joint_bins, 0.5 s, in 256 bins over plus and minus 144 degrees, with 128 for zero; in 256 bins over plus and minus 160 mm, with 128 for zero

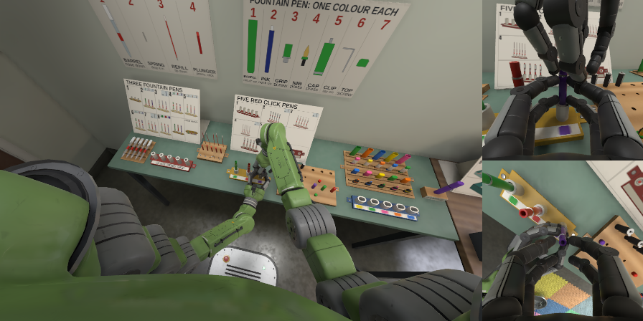R joints -24 1 55 39 141 117 -147, 512 -6 100, 0 0 -100, 67 -74 0, 18, tips 19 -17 147, 18 17 146, -18 17 146, -18 -17 147. L joints -39 -2 -6 65 36 50 38, 518 7 54, 99 -15 -2, -15 -99 0, 9, tips 19 12 146, 18 -12 146, -18 -12 146, -18 13 146. Torso joints 805. Base. Camera 99 15 838, 51 11 -85, 22 -98 0

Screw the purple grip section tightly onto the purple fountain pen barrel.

128 128 128 128 128 128 129 15 128 133 128 128 123 128 128 123 128 128 134 128 128 128 128 128 128 128 128 0 128 128 128 128 128 128 128 128 128 128 128 128 128 128 128 128
